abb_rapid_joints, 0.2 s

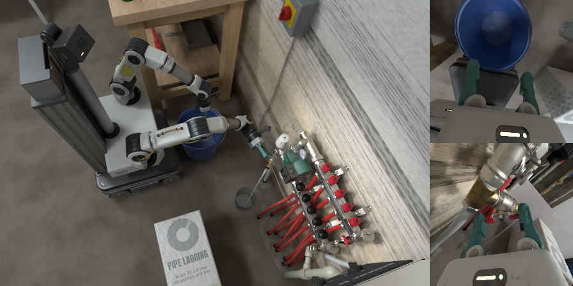R joints 9 66 20 69 71 -87 -106, 621 -339 452, 25 -96 -9, -51 -21 83, 56. L joints -32 20 0 106 0 53 31, 401 -29 460, 0 0 -100, 0 -100 0, 72. Torso joints 122. Camera 174 -757 1705, 17 40 -90, 95 -31 4
T_ROB_R: MoveAbsJ [9.0,66.0,19.7,68.5,70.5,-87.3,-106.0], vmax, fine, tool0;
T_ROB_R: g_MoveTo 55.7;
T_ROB_L: MoveAbsJ [-31.6,20.1,-0.2,106.5,0.0,53.5,31.4], vmax, fine, tool0;
T_ROB_L: g_MoveTo 72.0;
Set_torso [121.9];

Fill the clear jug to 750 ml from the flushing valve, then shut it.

T_ROB_R: MoveAbsJ [8.9,66.2,19.4,68.0,70.3,-88.0,-105.9], vmax, fine, tool0;
T_ROB_R: g_MoveTo 46.0;
T_ROB_L: MoveAbsJ [-31.6,20.0,-0.2,106.5,0.0,53.4,31.4], vmax, fine, tool0;
